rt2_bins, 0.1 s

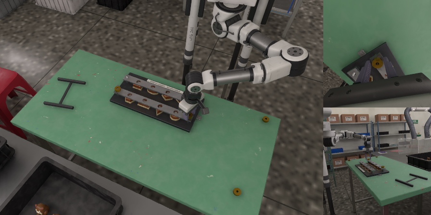R 608 -99 67, -2 0 -100, 83 -55 -1, 36. Base. Camera 1264 -103 1023, -57 -11 -81, -19 98 0

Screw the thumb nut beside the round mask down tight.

0 128 128 128 129 128 163 171 128 128 128
